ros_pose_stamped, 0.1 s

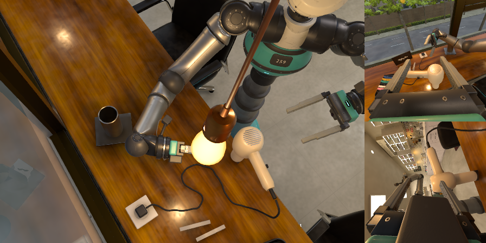R 427 -161 253, -13 99 -8, -26 -11 -96, 80. L 340 33 364, 46 -83 -33, -88 -47 -3, 80. Camera 707 -258 1084, -39 -2 -92, -19 98 6
right_pose: {position: {x: 0.4272, y: -0.1615, z: 0.2531}, orientation: {x: -0.731, y: 0.053, z: 0.136, w: 0.666}}
right_gripper: {position: 0.0800}
left_pose: {position: {x: 0.3396, y: 0.0334, z: 0.3642}, orientation: {x: 0.694, y: -0.427, z: 0.505, w: 0.286}}
left_gripper: {position: 0.0800}

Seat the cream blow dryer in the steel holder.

right_pose: {position: {x: 0.4322, y: -0.1422, z: 0.2481}, orientation: {x: -0.761, y: -0.019, z: 0.127, w: 0.637}}
left_pose: {position: {x: 0.3396, y: 0.0333, z: 0.3643}, orientation: {x: 0.693, y: -0.427, z: 0.505, w: 0.286}}
